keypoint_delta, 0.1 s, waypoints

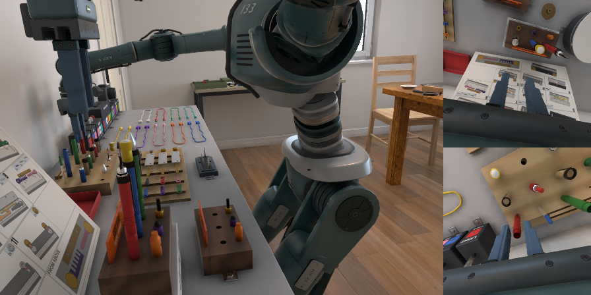R -456 256 1005, 1 100 1, 3 1 -100, 23. L -180 62 417, -1 100 1, 16 1 -99, 27. Base. Camera 354, -1 30 95, 100 5 0

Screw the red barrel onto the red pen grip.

R500506500500500500500500500 L500501499500499501500499501 B500500500
